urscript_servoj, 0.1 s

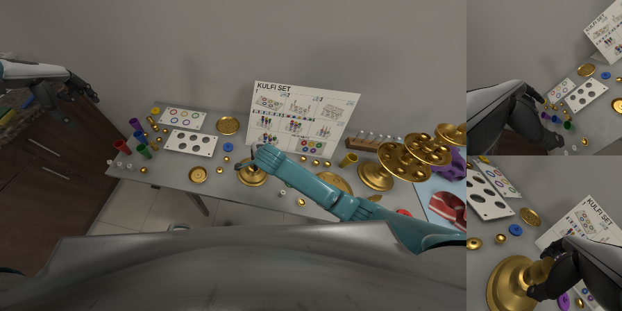R joints 21 22 -51 113 -4 -87 59, 408 -108 106, 0 -1 -100, 100 -10 0, 59, tips 15 9 125, 24 84 126, 6 84 126. L joints 32 61 1 125 68 -97 23, 410 350 395, 0 0 -100, -98 20 0, 50, tips 15 -2 125, 15 -91 126, 6 -43 74. Torso joints 441. Base. Head -3 59. Camera 99 -3 662, 52 -3 -85, -5 -100 0
servoj([0.3617, 0.3922, -0.8982, 1.9672, -0.0653, -1.5192, 1.0350]) # right
rq_move(97) # right
set_thumb([0.015, 0.009, 0.125]) # right
set_index([0.024, 0.084, 0.126]) # right
set_middle([0.006, 0.084, 0.126]) # right
servoj([0.5613, 1.0701, 0.0113, 2.1867, 1.1955, -1.6957, 0.3962]) # left
rq_move(122) # left
set_thumb([0.015, -0.002, 0.125]) # left
set_index([0.015, -0.091, 0.126]) # left
set_middle([0.006, -0.043, 0.074]) # left
set_torso([0.441])
set_base([0.000, 0.000, 0.0000])
set_head([-0.0483, 1.0237])

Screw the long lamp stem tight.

servoj([0.4476, 0.5855, -0.9382, 1.9800, 0.2977, -1.1885, 0.6500]) # right
rq_move(96) # right
set_middle([0.006, 0.085, 0.126]) # right
servoj([0.5629, 1.0697, 0.0096, 2.1859, 1.1947, -1.6961, 0.3958]) # left
set_thumb([0.015, -0.003, 0.125]) # left
